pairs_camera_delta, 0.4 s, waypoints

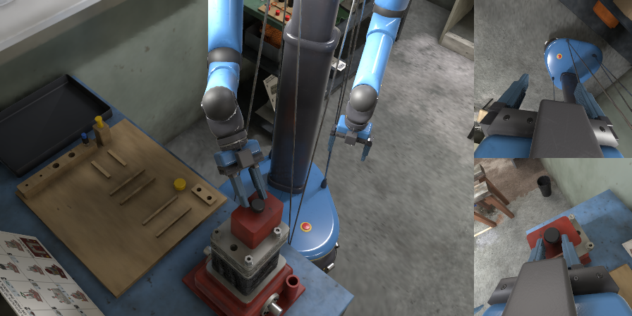R 36 89 1090, 33 93 17, -87 37 -32, 35. L 340 -23 1502, -2 63 78, -93 -29 21, 94. Base. Camera 2040, 2 -63 -78

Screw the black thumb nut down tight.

R: position x=+5 y=+16 z=-12 rotation rx=+0.2 ry=+0.0 rz=+0.0 | L: position x=+1 y=+0 z=+0 rotation rx=-0.1 ry=+0.0 rz=+0.0 | base forward=-1 left=+0 turn_left=+0.0
